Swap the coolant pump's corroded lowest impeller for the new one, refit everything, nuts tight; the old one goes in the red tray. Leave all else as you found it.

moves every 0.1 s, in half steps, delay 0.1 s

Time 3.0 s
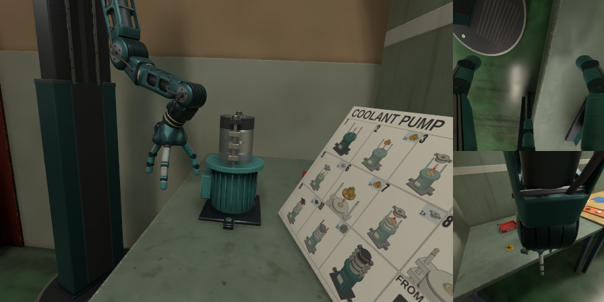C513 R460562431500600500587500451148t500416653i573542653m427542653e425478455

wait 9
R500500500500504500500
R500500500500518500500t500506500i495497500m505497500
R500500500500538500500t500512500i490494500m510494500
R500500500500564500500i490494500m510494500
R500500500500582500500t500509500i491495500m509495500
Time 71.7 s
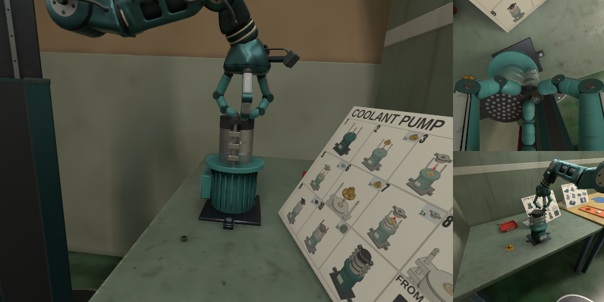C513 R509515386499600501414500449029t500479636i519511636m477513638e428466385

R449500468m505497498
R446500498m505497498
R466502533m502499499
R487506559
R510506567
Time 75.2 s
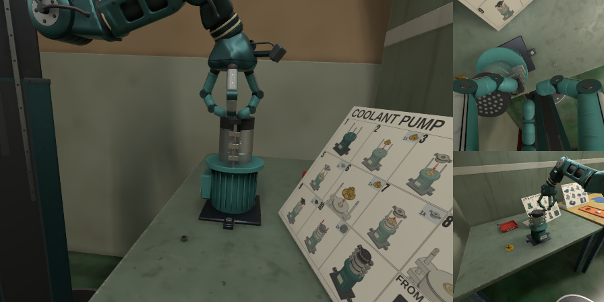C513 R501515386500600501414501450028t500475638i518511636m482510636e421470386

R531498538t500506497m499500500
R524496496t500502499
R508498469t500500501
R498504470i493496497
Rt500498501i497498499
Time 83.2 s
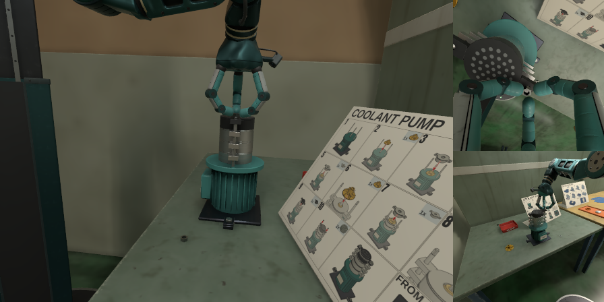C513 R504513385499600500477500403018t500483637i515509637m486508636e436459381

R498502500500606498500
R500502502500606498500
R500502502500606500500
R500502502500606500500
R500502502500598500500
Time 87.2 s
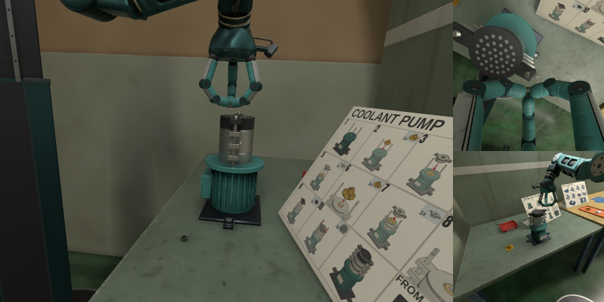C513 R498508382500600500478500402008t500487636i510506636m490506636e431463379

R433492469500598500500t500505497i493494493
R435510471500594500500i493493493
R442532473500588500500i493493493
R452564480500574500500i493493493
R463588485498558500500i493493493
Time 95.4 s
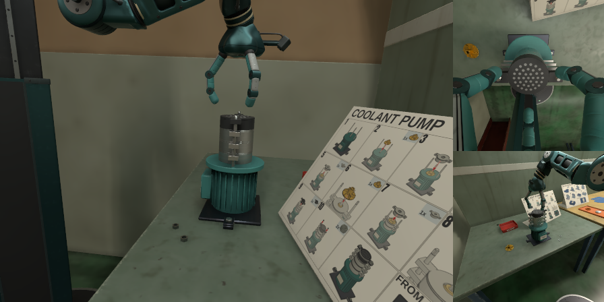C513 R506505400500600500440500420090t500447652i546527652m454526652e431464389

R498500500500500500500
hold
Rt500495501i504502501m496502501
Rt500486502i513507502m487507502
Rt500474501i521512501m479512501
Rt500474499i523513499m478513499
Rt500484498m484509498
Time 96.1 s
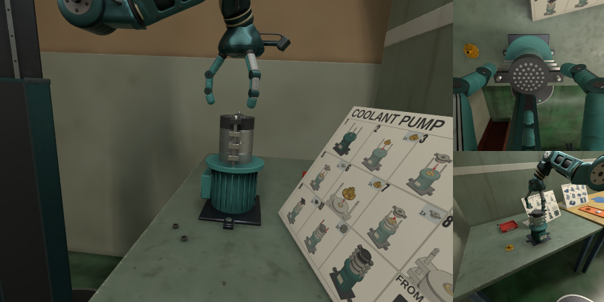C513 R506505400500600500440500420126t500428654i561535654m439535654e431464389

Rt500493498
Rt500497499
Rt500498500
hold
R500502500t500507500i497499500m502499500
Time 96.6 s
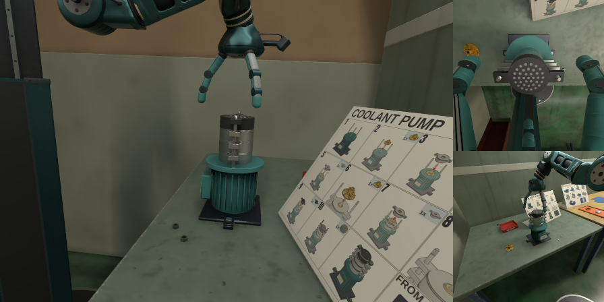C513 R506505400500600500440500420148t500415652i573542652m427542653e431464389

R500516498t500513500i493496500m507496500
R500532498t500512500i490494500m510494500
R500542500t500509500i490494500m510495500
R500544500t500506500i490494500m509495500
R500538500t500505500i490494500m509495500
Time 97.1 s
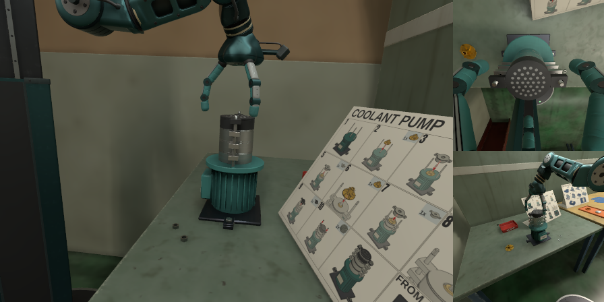C513 R506512400500600500440500420125t500430653i561535653m438536653e430465389

R500528500t500505500i490494500m509495500
R498514500t500505500i490494500m509495500
Rt500507500i496498500m509495500
R500500500t500508500i496498500m504498500
R500500500500498500500t500508500i497498500m504498500
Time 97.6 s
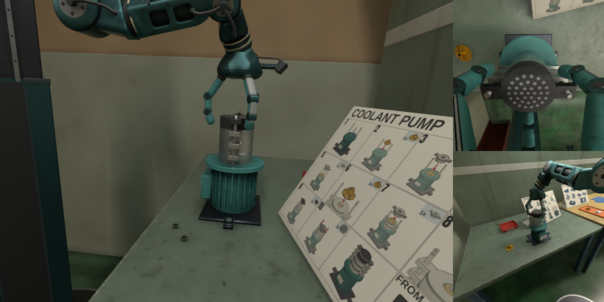C513 R505516400500600500440500420100t500438653i549528653m451528653e429465389

Rt500498500m503498500
Rt500507500i485491498m515491498
Rt500501500i499500500m501499500
Rt500504500m498501500
Rt500501500
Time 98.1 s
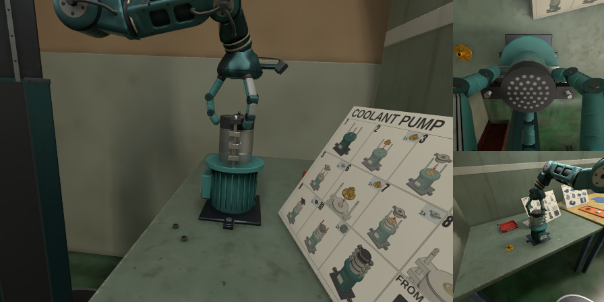C513 R505517400500600500441500419083t500445653i541524652m459524652e429465389

Rt500502500i497498500m504498500
Rt500504500i496498500m504498500
Rt500505500
Rt500505500i496497500m504497500
Rt500505500i496497500m504497500
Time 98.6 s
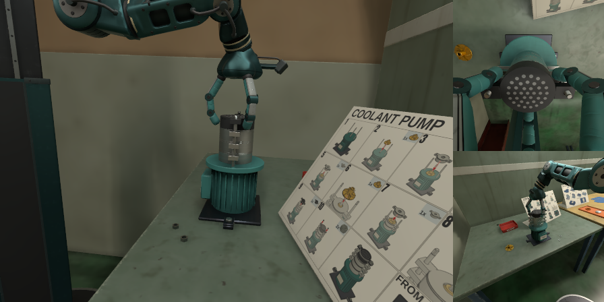C513 R505516400500600500441500419081t500450653i542524653m459524653e429465389

Rt500505500i496497500m504497500
Rt500501500i499499500m501499500
Rt500507499i491495498m509495498
Rt500513497i483490495m518490495
Rt500518496i477487493m523487493
R500498500
R500482500
R500464500i479488494
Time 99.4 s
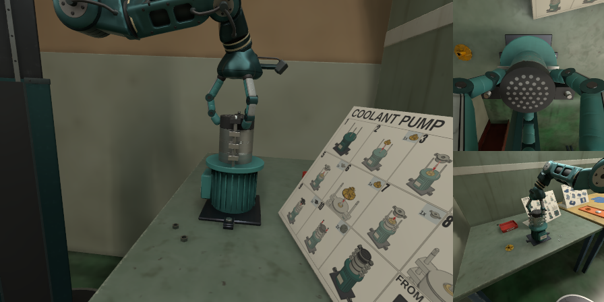C513 R505515400500600500441500419073t500454652i538522652m462522652e430465389

R500448498500502500500
R497444492500504500500
R494454476500510500500
R487470459500520500500
R477486434500532502500
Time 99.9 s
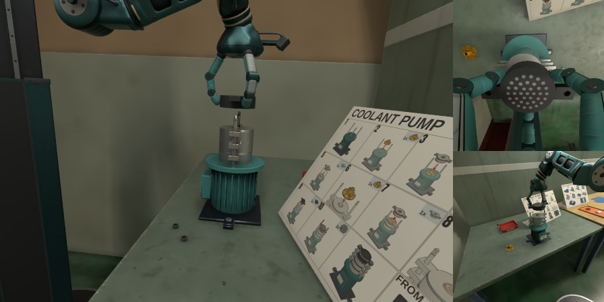C513 R504504395500600500435501424073t500454652i538522652m462522652e429465387

R471496414500540502500
R466502396500548500500
R463506389498554500500
R461520391498554500500
R462540397500550500500
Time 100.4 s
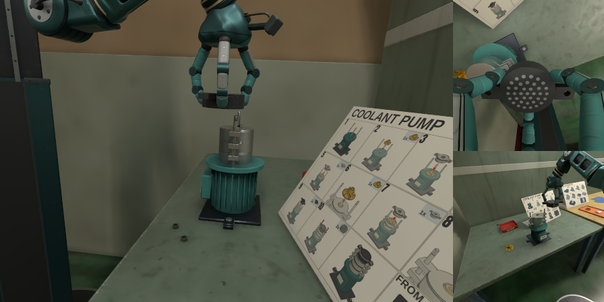C513 R495505369500600500409500459073t500454652i538522652m462522652e420470379

R463564411500544500500
R466584424498538500500
R471598444498530500500
R474608456498526500500
R475614462498522500500
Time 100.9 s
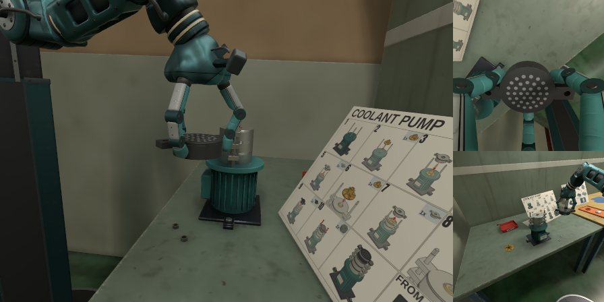C513 R487527351500600501400500491073t500454652i538522652m462522652e410474377

R475614466498520500500
R475612468498520500500
R477610468498520498500
R482596471500516498500
R484582475500512498500
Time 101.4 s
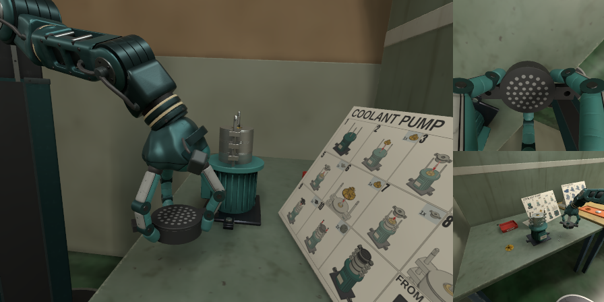C513 R480556342500600501400499509073t500454652i538522652m462522652e410473374

R491558485498508498500
R494538494498504500500
R498518500
hold
hold
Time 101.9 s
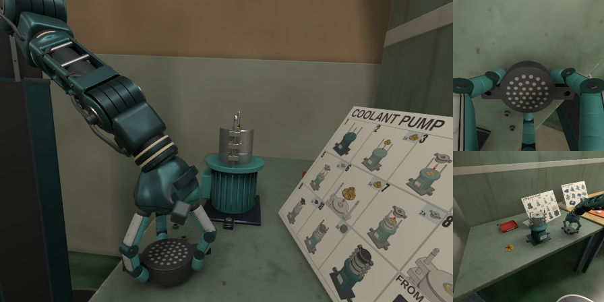C513 R479565340500600500401500513073t500454652i538522652m462522652e414471371

hold
R498506502
R498512502
R500512502
R502510500
hold
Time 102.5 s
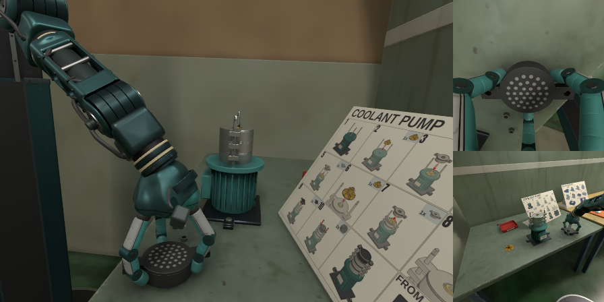C513 R479567340500600500401500513073t500454652i538522652m462522652e416470370

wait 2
R498502500t500509499i489494498m511494498
Rt500501500i500500501m500500501
Rt500499500i501500500m499500500
Rt500498500i501501500m499501500
Rt500498500i502501500m499501500
Rt500498500i502501500m498501500
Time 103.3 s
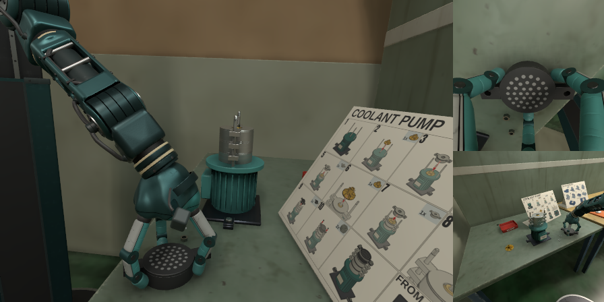C513 R479568340500600500401500513078t500451652i540523652m460523653e416469369

Rt500494500i506503500m494503500
Rt500495500
Rt500498500
hold
hold
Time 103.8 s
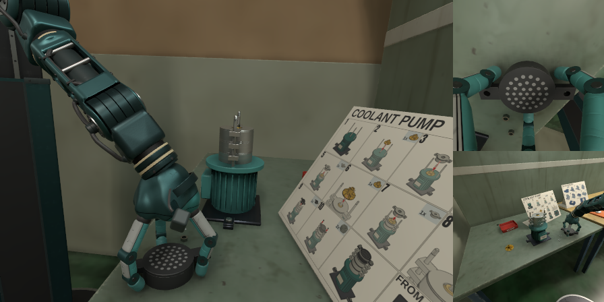C513 R479568340500600500401500513089t500447653i546526652m454526653e417469369

hold
R500498500
hold
R500492500
R500480500
R500466500
R500452502
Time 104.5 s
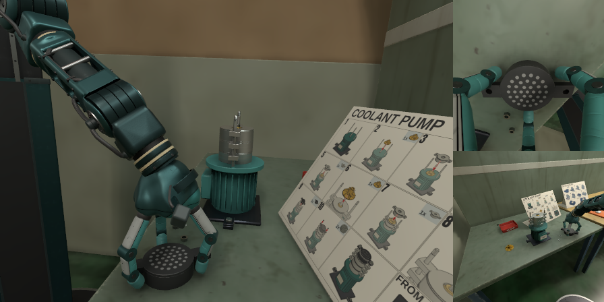C513 R479565340500600500401500513089t500447653i546526652m454526653e413472372

R500452500
R500462500
R500478500500500500500
hold
hold
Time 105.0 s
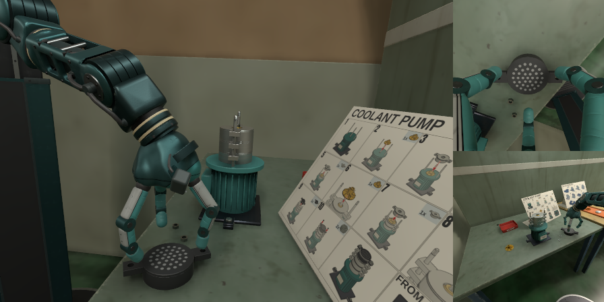C513 R479555340500600500401500513089t500447653i546526652m454526653e408474374

R500500500
hold
R500490504t500506500i495497500m505497500
R505476510500498500500t500511500i490494500m510494500
R513452517500494500500t500512500i490494500m510494500
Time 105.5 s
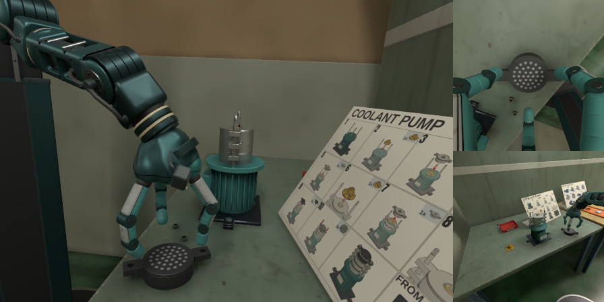C513 R479553341500600500401500512080t500452653i542524652m458524653e408474375

R520428526500490500500t500512500i490494500m510494500
R525410534500488500500t500512500i490494500m511494500
R527398540500488500500t500512500i490494500m511494500
R530392544500488502500t500512500i490494500m511494500
R532390548500486502500t500512500i490494500m511494500
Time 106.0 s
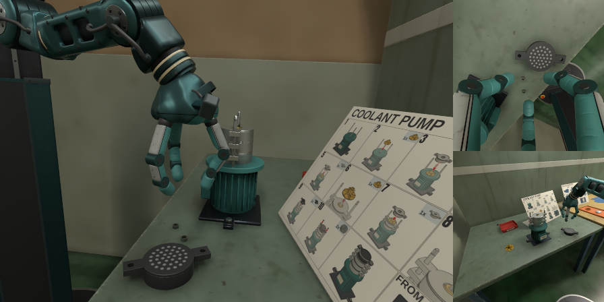C513 R485529350501600499400501502045t500470653i527516653m473515653e408475379

R533398558500482502500t500511500i490494500m511494500
R538408573502480500500t500506500i495497500m505497500
R539428589502476502500t500504500i495497500m505497500
R542450601500472502500t500503499i497498499m504498499
R541470611500472500500t500507497i491495496m509495496
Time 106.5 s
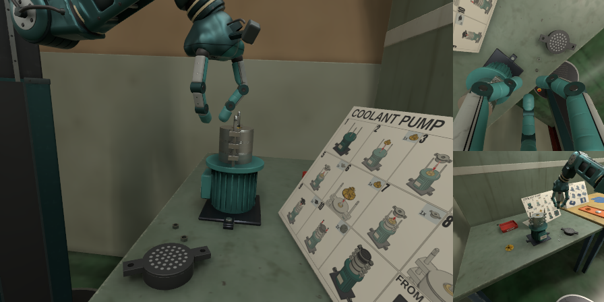C513 R495508370500600499402500482022t500481653i518510653m484510653e417472382

R539488615502472500500t500502499i498499499m502499499
R537496609502472500500t500499501i500500501m499501501
R532500596502474500500m496502502
R524500574502480500500
R516500551502488500500t500499500
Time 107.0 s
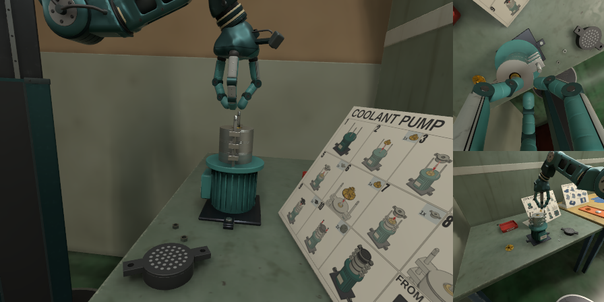C513 R504507397500600500408499460019t500482653i516509652m485509652e425468391

R510500527500494500500
hold
hold
hold
hold
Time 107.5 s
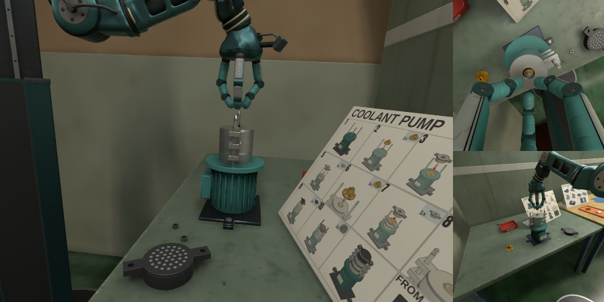C513 R506507400500600499409499458020t500482652i516509653m484509653e426467392

hold
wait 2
R498516498
R498534498502502500500
R498544498502504500500
R498542500500504498500
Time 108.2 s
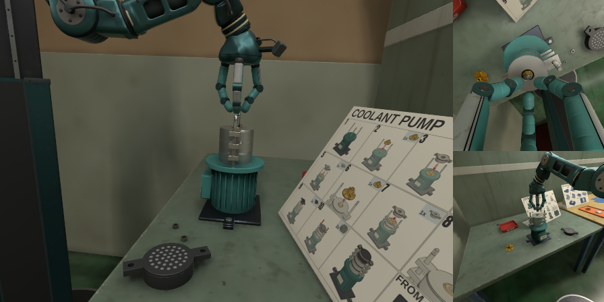C513 R505511400500600500409500459020t500482652i516509653m484509653e425468392

R498534500
R500526500
R500512500
R500504500
hold
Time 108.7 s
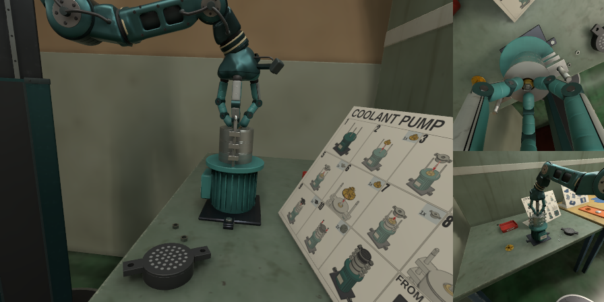C513 R505517400501600500408500460019t500482652i516509652m485509652e424469392

hold
R500506500500498502500t500505500i496498500m504498500
R500508500500496500500
R500508500500496500500
R498508500500488502500t500502500i496498500m504498500
R498508498500456502500t500499500i496498500m504498500
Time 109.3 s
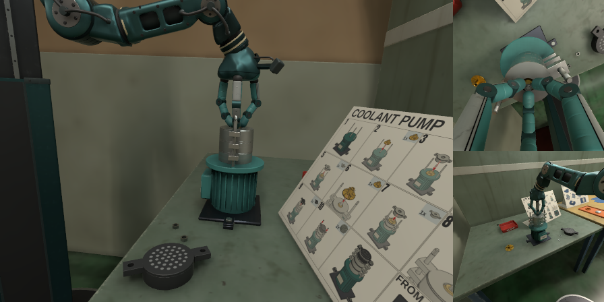C513 R506517400501600500410501457011t500486652i512507652m488507652e424468391

R496506498500420502500t500501500i499500500m501500500
R496506498500400502500t500510495i489494493m511493493
R498506500500396502500t500520489i479488484m521488484
R498506500500396502500t500525484i471483476m528484476
R498504500500396502500t500523486i473484479m526485479
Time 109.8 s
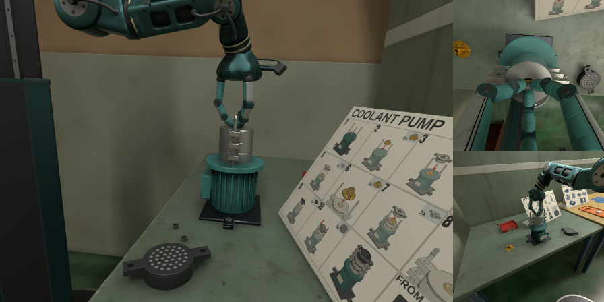C513 R506517400501600500463500407001t500491650i508504650m492504650e434461387

R498506500500396502500t500515491i478487483m523487483
R498506500500396502500t500516490i477487482m523486482
R496506500500396498500t500517489i476486480m524486480
R496506500500402496500
R496506500500436498500
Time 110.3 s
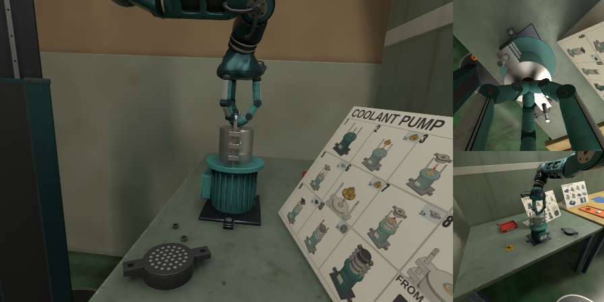C513 R506517400503600500552498414000t500493649i507504650m493504650e450446388

hold
hold
hold
Rt500515491i478487483m522487483
R496506500500502500500t500505497i489494493m511494493
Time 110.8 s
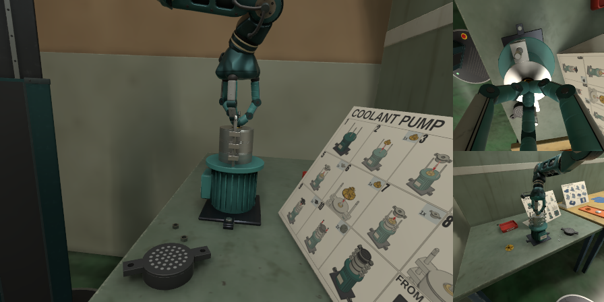C513 R506517400504600501567498426000t500493649i507504650m493504650e451443388

R496506500500504502500t500493502i503502501m497502501
R496506500500512504500t500489504i509505503m491505503
R496506500500540506500t500487504i510506503m490506503
R498504500500572506500t500489504i511506504m490506504
R500502500500590504500t500497501i508504502m496502501
